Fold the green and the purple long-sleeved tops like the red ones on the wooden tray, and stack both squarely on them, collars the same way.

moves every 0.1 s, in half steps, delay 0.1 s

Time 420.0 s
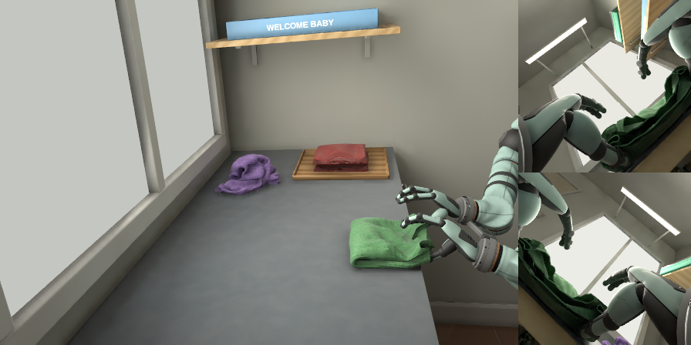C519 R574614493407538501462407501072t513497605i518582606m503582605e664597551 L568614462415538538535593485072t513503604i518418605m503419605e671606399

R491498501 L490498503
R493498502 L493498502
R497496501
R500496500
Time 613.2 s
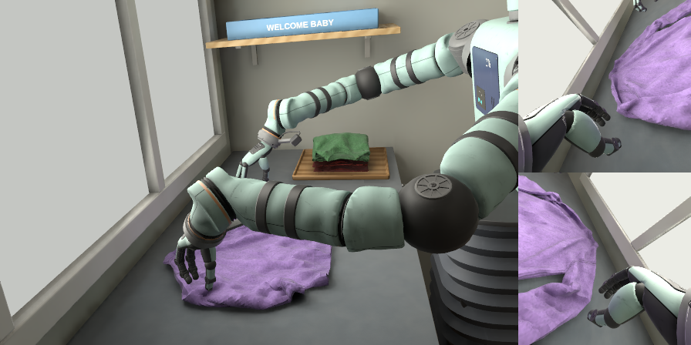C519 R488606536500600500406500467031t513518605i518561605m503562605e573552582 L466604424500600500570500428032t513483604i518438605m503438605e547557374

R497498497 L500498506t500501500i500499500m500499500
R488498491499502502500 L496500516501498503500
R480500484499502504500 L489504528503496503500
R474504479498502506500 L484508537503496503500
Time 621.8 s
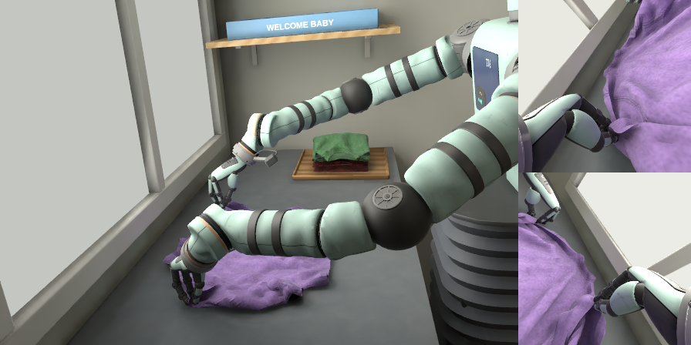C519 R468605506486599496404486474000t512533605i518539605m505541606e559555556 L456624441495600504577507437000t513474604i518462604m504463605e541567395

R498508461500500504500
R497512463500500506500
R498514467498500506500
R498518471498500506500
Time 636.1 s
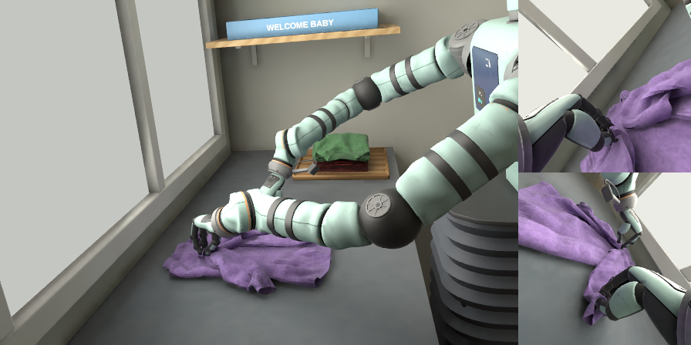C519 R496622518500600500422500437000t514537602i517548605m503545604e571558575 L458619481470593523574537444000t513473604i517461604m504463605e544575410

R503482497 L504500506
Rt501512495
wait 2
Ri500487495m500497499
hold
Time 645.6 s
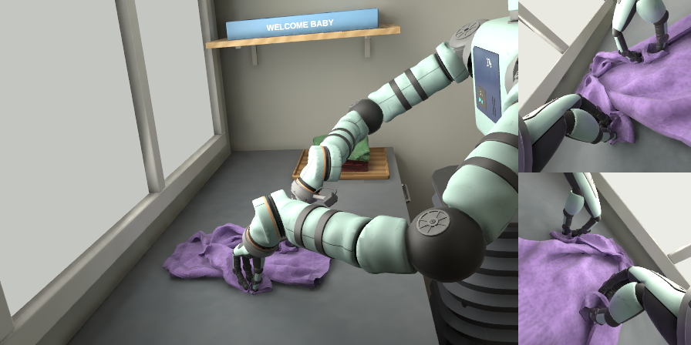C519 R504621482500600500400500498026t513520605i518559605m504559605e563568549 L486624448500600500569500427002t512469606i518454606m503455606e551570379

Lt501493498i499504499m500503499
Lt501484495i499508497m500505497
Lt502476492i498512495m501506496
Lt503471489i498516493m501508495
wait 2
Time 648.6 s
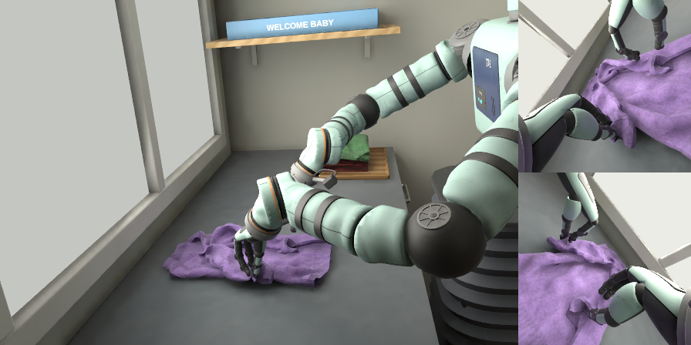C519 R504612483500600500400500498026t513520605i518559605m504559605e562565551 L487616449500600500571500429000t512467606i518455606m504456606e551567377

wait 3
R507494505t500498500i500501501m500501501 L506494507500498500500
R514492508t500497500i500503501m500503501 L512488513500494500500
R524490516500498500500i500502500 L517484522500490500500
R531486520500496500500e508494531 L522482527500486500500
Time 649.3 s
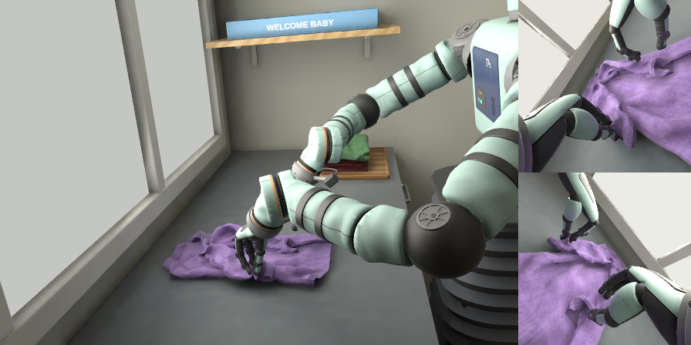C519 R505611483500600500400500498029t512519605i518560606m504560605e562565552 L488615450500600500572500431000t512467606i518455606m504456606e551567377

R534486524500496500500 L525484531500484500500
R533488525500496500500 L523490530500484500500
R534490528500496500500 L522496527500482500500
R534490530500496500500 L520500525499482502500
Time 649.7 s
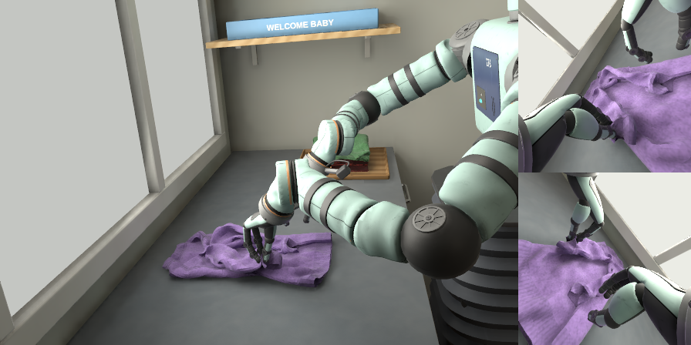C519 R512609488500600500400500495031t512517605i518561605m504562606e565565559 L492613457500600500580500440000t512467606i518455606m504456606e550569380

R534492530 L519504524499484502500
R532494527501496498500 L519506524500484500500
R531496527 L519508524500484500500
R529498524 L516512525500484500500
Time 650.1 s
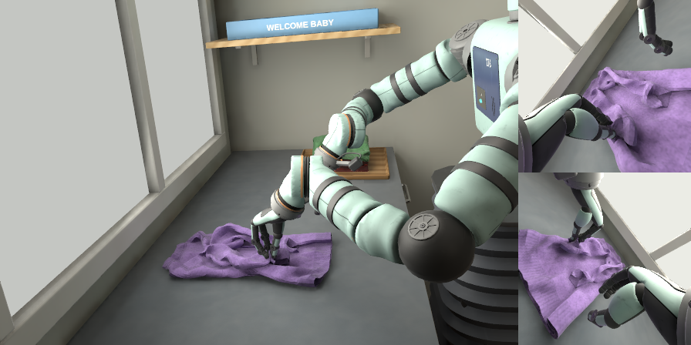C519 R519608495500600500400500492031t512517605i518561605m504562606e569565567 L496614462500600500587500451000t512467606i518455606m504456606e551574384

R527500519500500500500 L516520525500484500500
R523502513 L515524523500486500500
R516502508 L511520517500490500500
R511502506 L507512511500494500500
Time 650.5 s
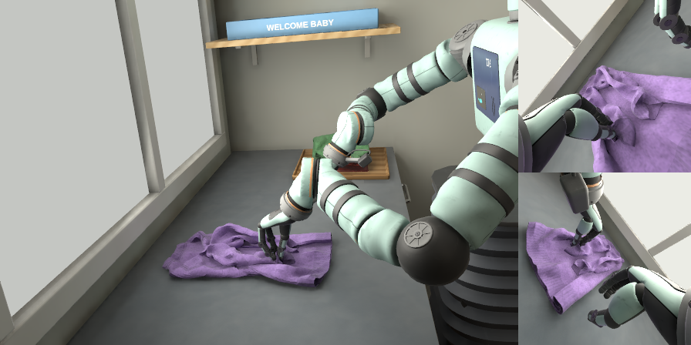C519 R524608499500600500400500491031t512517605i518561605m504562606e573565572 L499619467500600500592500461000t512467606i518455606m504456606e552579390

L504504506
hold
hold
hold
hold
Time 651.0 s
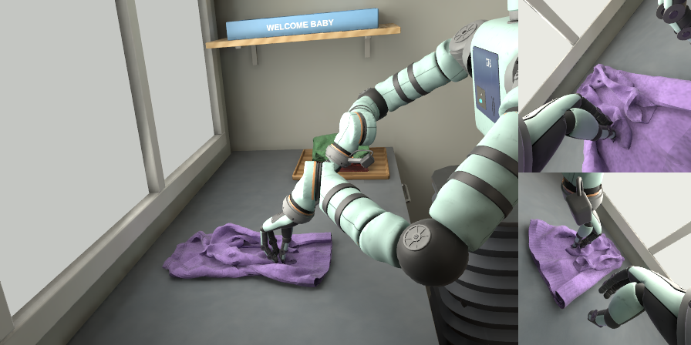C519 R525609500500600500400500491031t512517605i518561605m504562606e574566573 L500621469500600500593500464000t512467606i518455606m504456606e553581392

R503498499 L503498499
L501498498
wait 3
Lt503477491i499514494m500507496
Lt502491496i500503498m500498498
Lt501507498i499491499m500489499
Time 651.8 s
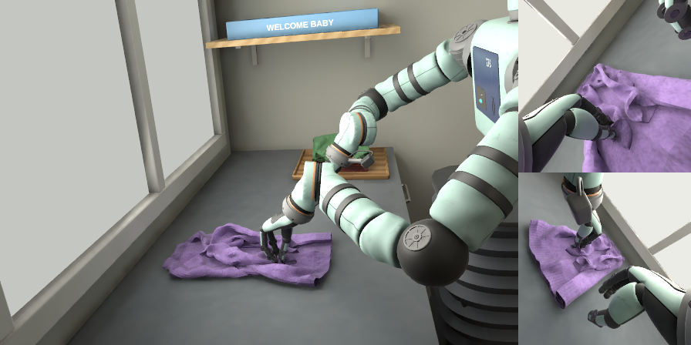C519 R525609500500600500400500491031t512517605i518561605m504562606e574566573 L500621469500600500593500464000t512467606i519456606m503456606e553581392

Lt501514499i499484500m500487499
Lt501516499i498486499m500487500
Lt500511500i499492499m500493500
Lt500504500i499498499m500498500
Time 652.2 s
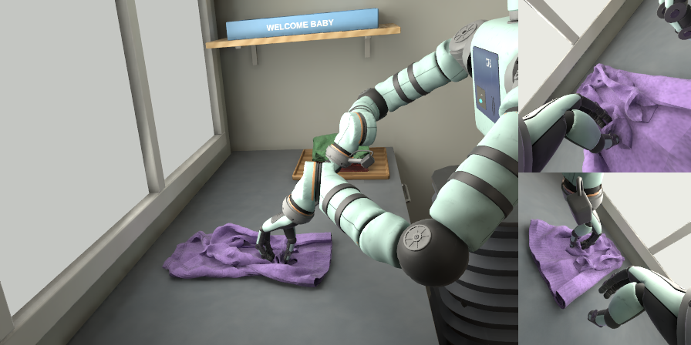C519 R525609500500600500400500491031t512517605i518561605m504562606e574566573 L500621469500600500593500464024t513479604i518442605m503442605e553581392

hold
Lt500499500
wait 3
Lt500496499i500501500m500501500
Lt501491498i500504499m500503499
Lt501486497i500507499m500504499
Lm500504499
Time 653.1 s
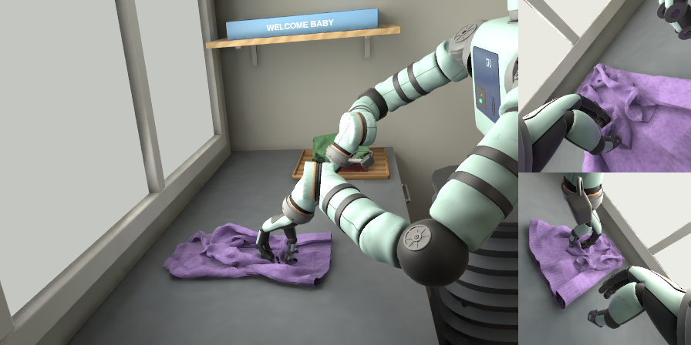C519 R525609500500600500400500491031t512517605i518561605m504562606e574566573 L500621469500600500593500464022t513477604i517442605m503442605e553581392

Lt500496499i500503500m500502500
Lt500501500
Lt500504502i500499501
L503494499t500504502i500498501
L503488499t499508502i500495501m500497501
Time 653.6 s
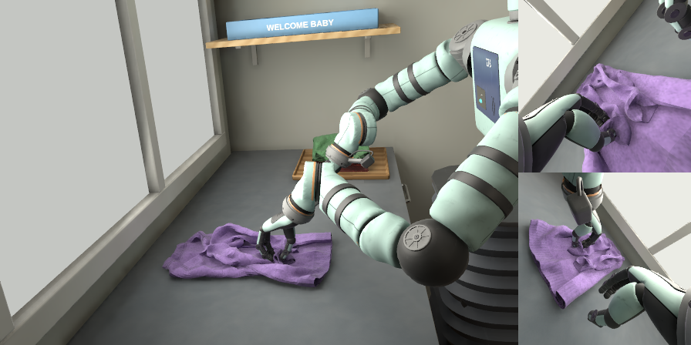C519 R525609500500600500400500491031t512517605i518561605m504562606e574566573 L500621469500600500593500464010t513469602i517447604m503446604e553581392

R501496498 L502478501t499512502i500492501m500493501
R501496496500502500500 L502464501499502502500t500512501i500492500m500492501
R501498496 L503460497500504500500
R501498496500502500500 L504466495500506500500t500504500
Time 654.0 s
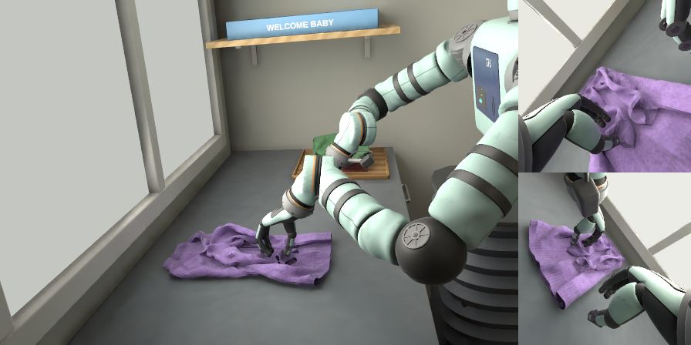C519 R525609499500600500400500492031t512517605i518561605m504562606e573566573 L500617469500600500593500463028t513480605i517440605m503440605e552580392

R501496496500504500500 L505474493500510500500
R500496496500504500500 L505482487500514500500
R500498494500504500500 L505488481501520503500
R502498494 L507490477501524503500
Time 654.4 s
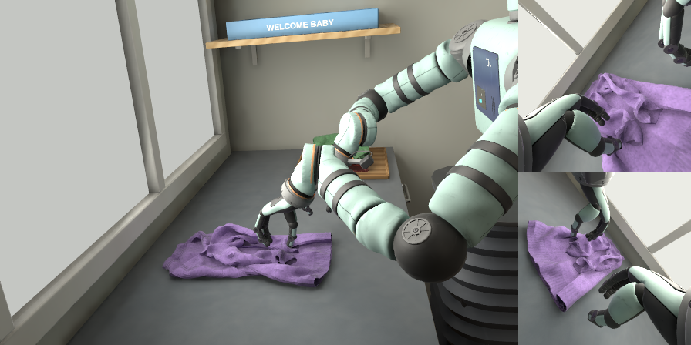C519 R525609499500600500400500494031t512517605i518561605m504562606e573566571 L501611467500600500590500457034t513484605i517437605m503437605e551577388

R502498494500504500500 L511492472501526503500
R500500494 L512492468501530503500
R500500496499504502500 L513492466503532503500
R500498496499504502500e492498493 L514494464504534501500
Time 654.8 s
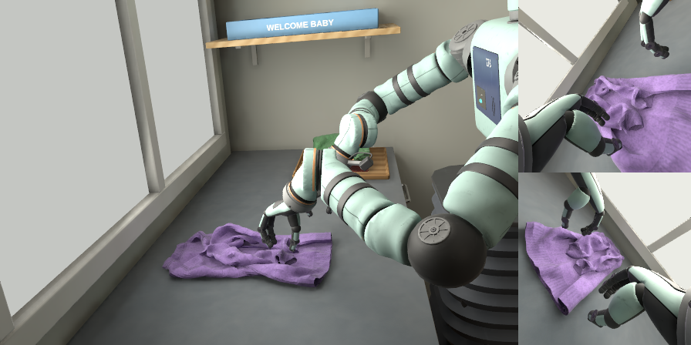C519 R525609497500600500400500497031t512517605i518561605m504562606e572567569 L502610461498600501579503439034t513484605i517437605m503437605e553572379

R500498494500504500500e491496490 L514496464504534501500
R500500494500504500500 L513496466503532503500
R500500494500504500500 L513496466503532503500
R500500494 L514496469506532502500
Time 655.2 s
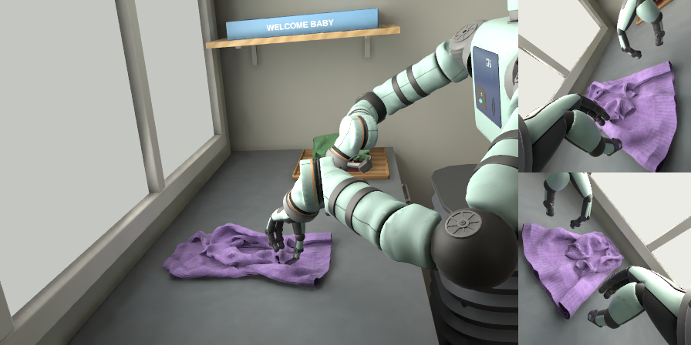C519 R524610496500600500400500500031t512517605i518561605m504562606e571567568 L505609453496600505561506421034t513484605i517437605m503437605e557566369

R498502493500502500500 L513498471506530502500
R498504493500504500500 L515502472506528502500
R501504492 L514504473506526502500
R501506492500504500500 L514508475506526502500
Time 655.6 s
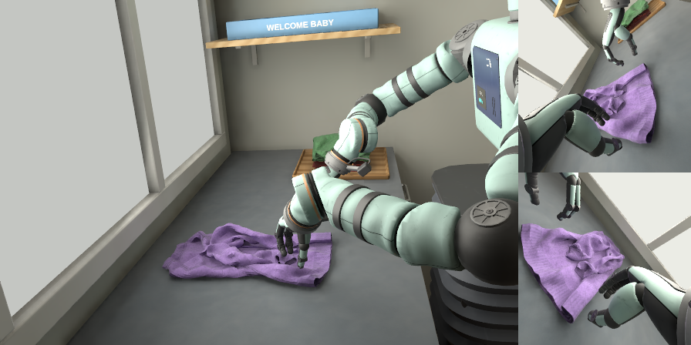C519 R524611494500600500400500502031t512517605i518561605m504562606e570568565 L508610447496599510541511410034t513484605i517437605m503437605e560561362

R498508493 L515510478506526502500
R500506494 L513508482506522502500
R501504496499502502500 L509506486506516502500
R501502498 L507504492504510501500
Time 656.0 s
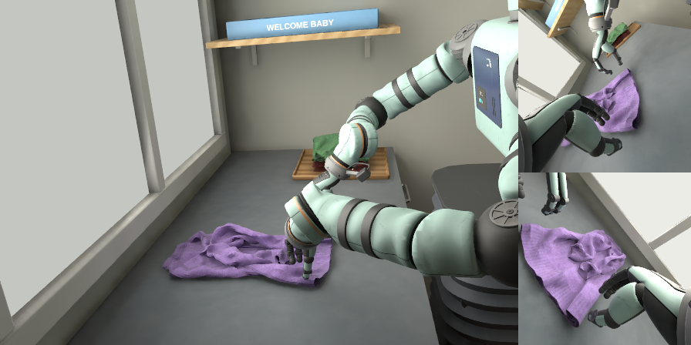C519 R523613492500600500400500504031t512517605i518561605m504562606e570570563 L510612441496599516524516404034t513484605i517437605m503437605e564561359

L506500496
hold
hold
hold
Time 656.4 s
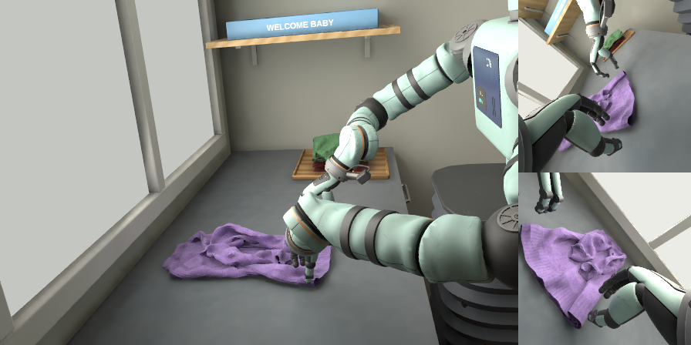C519 R523614492500600500400500505031t512517605i518561605m504562606e570570562 L511613440497598517520518404034t513484605i517437605m503437605e565561358

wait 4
R504498501 L503500508500502500500
R504502501500502500500 L504504512500504500500
R502506501 L504508517499506502500
R503508499500502500500 L505510521499508502500
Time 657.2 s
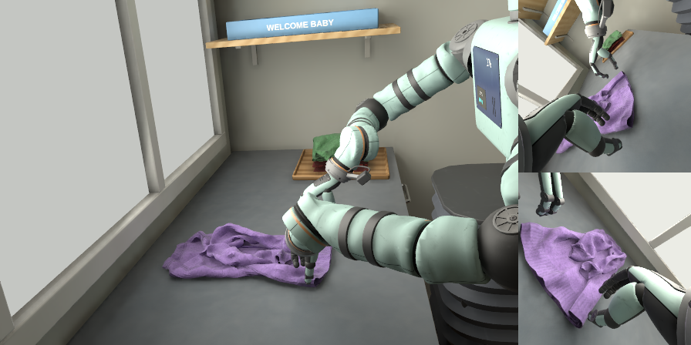C519 R523614492500600500400500506031t512517605i518561605m504562606e570571562 L511614442497598517518518403034t513484605i517437605m503437605e564562359

R503512499500504500500 L505514521500508500500
R503514499 L504516519500508500500
R503516499500502500500 L503516514500506500500
R503516499500502500500 L504516512500506500500
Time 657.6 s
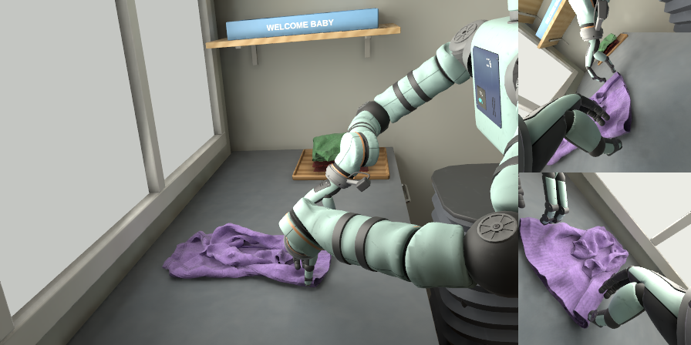C519 R523618491500600500400500508031t512517605i518561605m504562606e571572561 L512618446498598518511518402034t513484605i517437605m503437605e562566363

R503518499500502500500 L502516511498506499500
R502522501500502500500 L503516510500504500500
R502518501499502502500 L502514505500502500500
R502512501 L503510503499502502500
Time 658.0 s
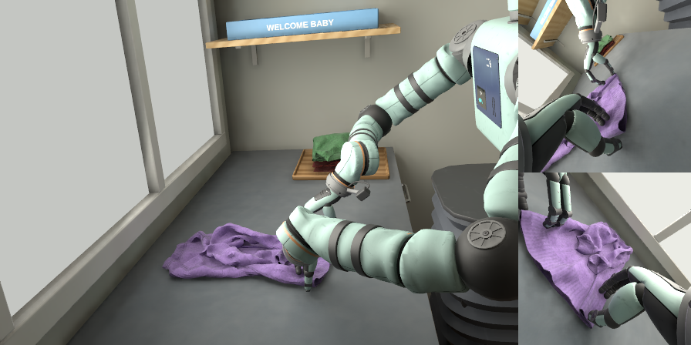C519 R523623491500600500400500510031t512517605i518561605m504562606e572575560 L512622448499598518508518402034t513484605i517437605m503437605e562569366

Rm500500499
Ri500501500
Rt501499500m499500500 L499502502
Lt501500500
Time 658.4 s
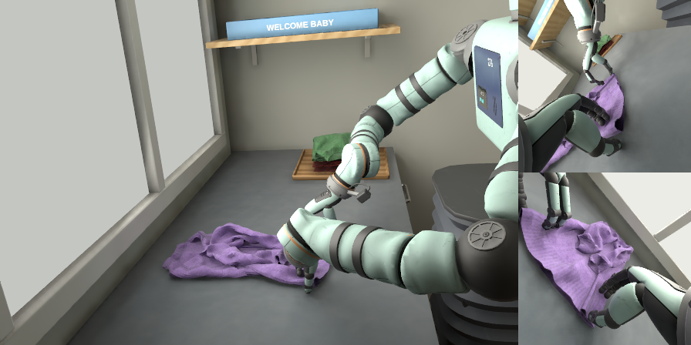C519 R523623491500600500401500510031t512518604i518561605m504562605e572575559 L512623448498599517507517402034t512484605i517437605m503437605e562569367

Rt501503500i500498500m500498500 Lt500496500i500502501m500503500
Rt501505500i500496500m500495500 Lt500494500i500504500m500505500
Ri500496500 Li500505500m500505500
Ri500496500m500495500 Lt500495500i500506500m500506500
Rt501500500i500496500m500495500 Lt500495500m500506500
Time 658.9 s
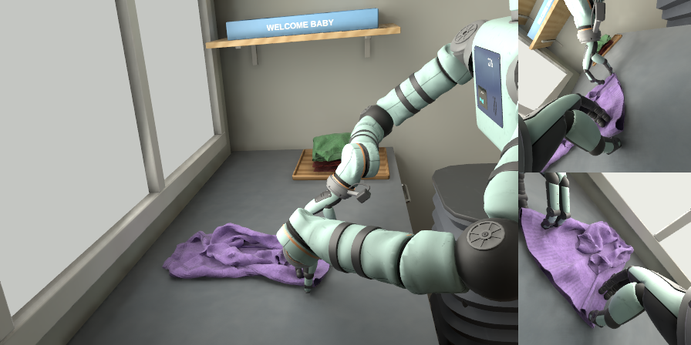C519 R523623491500600500400500510028t512518605i518559605m503559605e572575559 L512623448498599517507517402028t513481605i517440605m503441606e561569367

Ri500496500m500495500 Lt500495500i500505500m500506500
Ri500495500m500495500 Lt500495500i501506500m500506500
Rt501501500i500495500m500495500 Lt500495500i501506500m500506500
Ri500495500m500495500 Lt500495500i500506500m500506500
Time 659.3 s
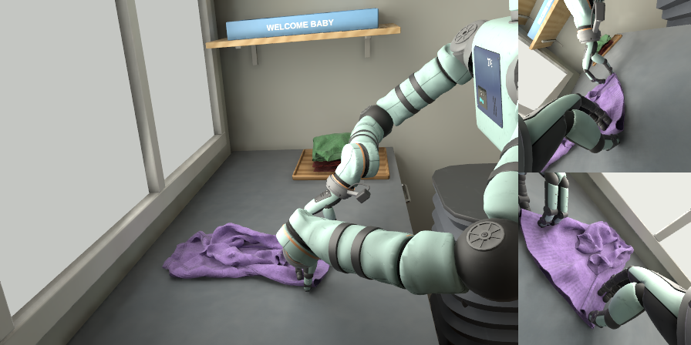C519 R523623491500600500401500510025t512517604i518555605m503554605e572575559 L512623448498599517507517402017t513477605i517447606m503448606e561569367

Ri500494500m500495500 Lt500494500i500506500m500506500
Ri500494500m500495500 Lt500494500i500506500m500506500
Ri500493500m500494500 Lt500494500i500506500m500506500
Ri500492499m500494500 Lt500494499i500507499m500506499
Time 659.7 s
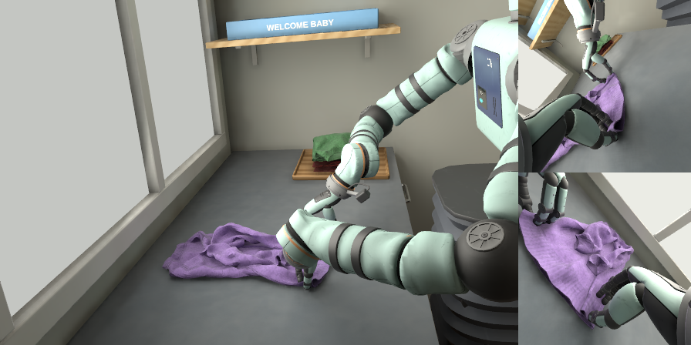C519 R523623491499600500401500510020t512517605i518551606m503549606e572575559 L512623448498599517507517402004t513471605i518453606m503455606e561570367

Ri500495499m500494500 Lt500494499i500507498m500506499
Ri500497499m500494500 Lt500493499
Rt501504500i500496499m500497499 L502498501t500492498i499505498m501504498
Rt501512498i499491497m501497498 Lt501484494i498510496m501507496
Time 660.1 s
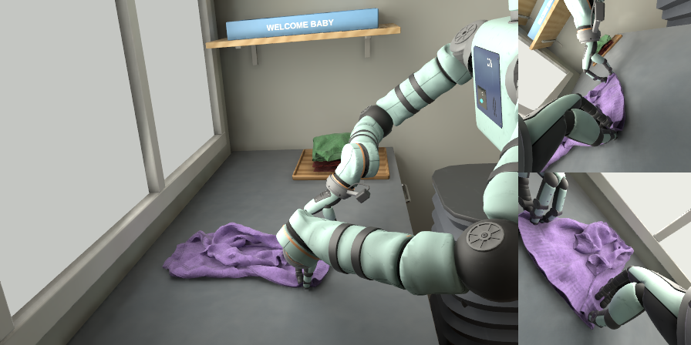C519 R523623491499600500401499510015t512517605i518547606m503543606e572575559 L512623448498598517507517402000t513470605i519457606m503458607e561570367

Rt502520495i499486495m501495496 Lt502477490i497515493m501509494
Rt503525493i498484493m501493496 Lt502476490i498516493m501510495
Ri499489495
Rt502517495
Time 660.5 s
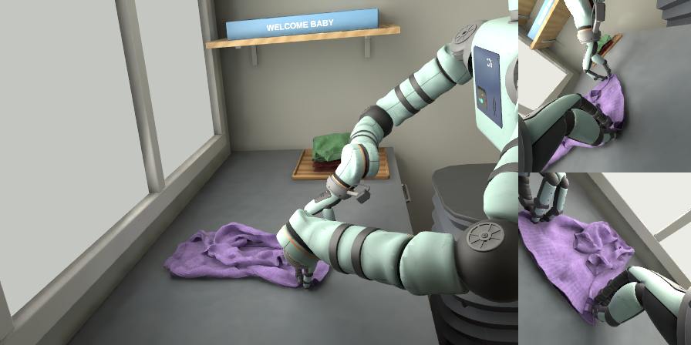C519 R523623491500600500401500510001t512526603i518538604m504540604e572575559 L512623448498598517507517402000t513469605i519458606m503459606e562570367

Ri498490495m500493497
Rt503518494i499489495m500492497
Ri500488495
Rt503519493m501492496
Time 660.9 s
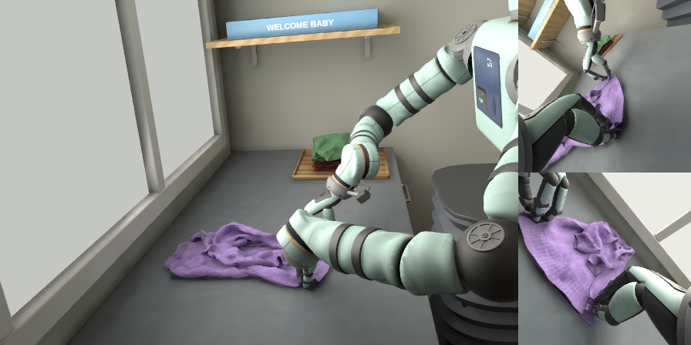C519 R523623491499600500401500510000t512526604i517538604m503539605e572575559 L512623448498598517507517402000t512470605i517458605m504459607e562570367

Rt502521493i498488494
hold
Ri499488494
hold
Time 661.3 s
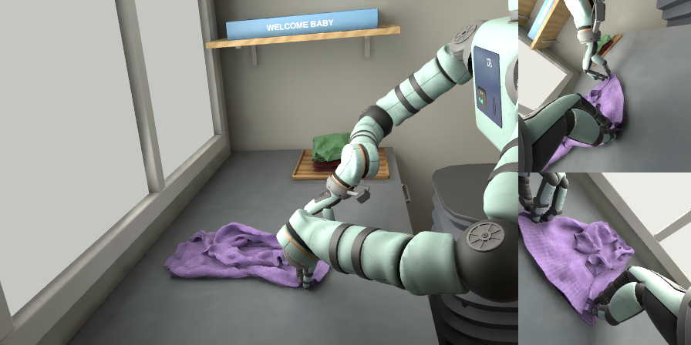C519 R523623491499600500401499510000t512526604i517537604m505539605e572575559 L512623448498598517507517402000t512470605i517458605m504459607e562570367

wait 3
R504500501 L504494501498498499500
R504498501 L506488500498496499500
R504494501 L508484501496492499500
R506492500 L510480502496490500500
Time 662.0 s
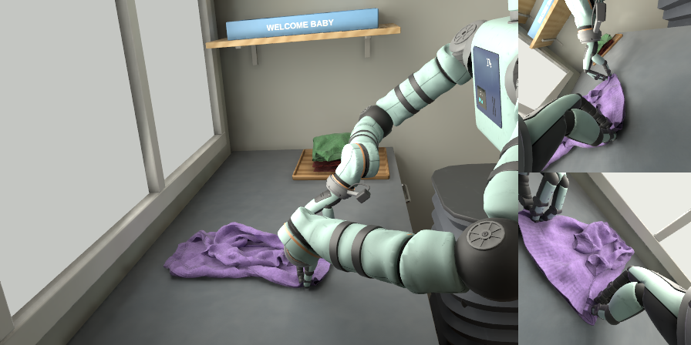C519 R523623491500600500400500510000t512526604i517537604m506538605e572575560 L512623448498599516509517402000t512470605i517458605m504459607e562569366

R506490500 L512480502496488500500
R506490500e496494500 L514484503496486499500
R506492500e496494500 L515486506496484499500
R506492500e498498499 L516486508496484499500
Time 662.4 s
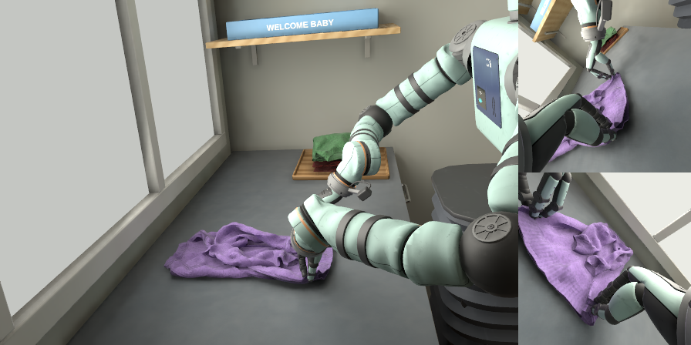C519 R524622491500600500401500510000t512526604i517537604m506538605e572575560 L514619448498599513518513403000t512470605i517458605m504459607e562566363

R508494501e498500499 L515488510496486499500
L512492509497488501500e498496499
L507494505
hold
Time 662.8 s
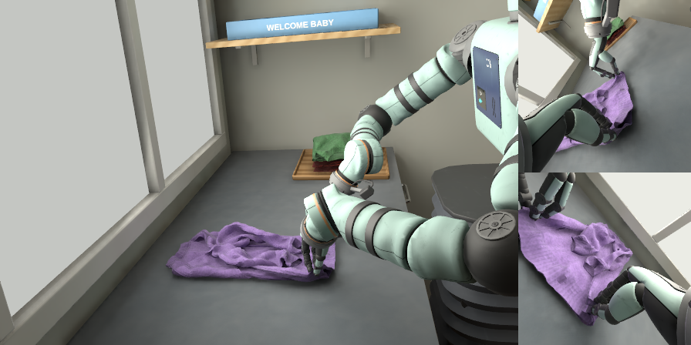C519 R525621491499600500400499510000t512526604i517537604m506538605e572575560 L517617450497599510529511405000t512470605i517458605m504459607e562565362

hold
hold
R506496500 L507496503498498499500
R511496500 L513496505498496499500
